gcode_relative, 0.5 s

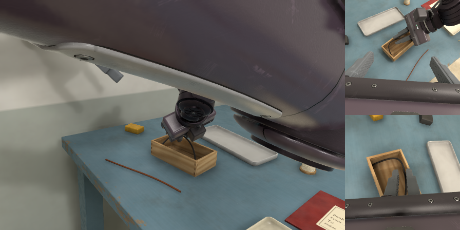R 597 206 64, 37 62 -69, 92 -18 34, 14. L 469 282 221, 59 -46 -67, -62 -79 0, 110. Camera 170 -306 345, 57 75 -33, 80 -59 5

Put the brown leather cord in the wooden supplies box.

T1 G91 G1 X4.1 Y-17.5 Z30.6 A-1.5 B9.2 C-5.9 S13.7
